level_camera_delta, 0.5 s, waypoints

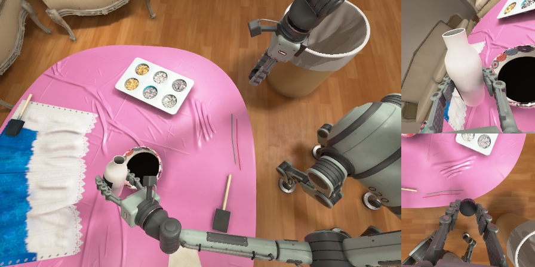R 145 496 360, -24 97 4, 30 4 95, 35. L -272 571 76, -76 33 56, 62 63 47, 55. Camera 732, -4 94 34, 100 4 0

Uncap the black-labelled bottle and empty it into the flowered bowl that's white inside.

R500500500500500500489 L470522478496495505490
